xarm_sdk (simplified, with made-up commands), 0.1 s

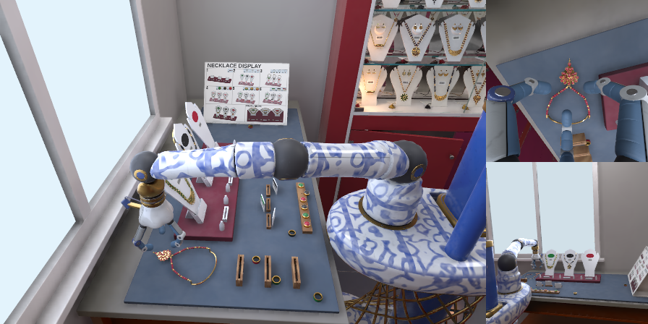R 698 114 937, 0 0 -100, -72 -70 0, 55, tips 0 -34 136, 31 18 137, -31 18 137. Base. Camera 435 715 1602, 5 -83 -55, -100 -5 -1
arm.set_servo_cartesian([697.7, 114.3, 937.2, -179.8, -0.2, -45.9])
arm.set_gripper_position(327)
arm.move_thumb(0.0, -34.4, 136.0)
arm.move_index(30.9, 17.8, 136.9)
arm.move_middle(-31.2, 17.7, 137.3)
base.move(0.0, 0.0, 0.0)

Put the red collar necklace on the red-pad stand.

arm.set_servo_cartesian([698.4, 113.1, 916.9, -179.9, -0.2, -45.5])
arm.move_thumb(0.0, -34.2, 136.4)
arm.move_index(30.2, 17.4, 136.8)
arm.move_middle(-31.3, 17.7, 137.3)
base.move(0.1, 0.0, 0.0)
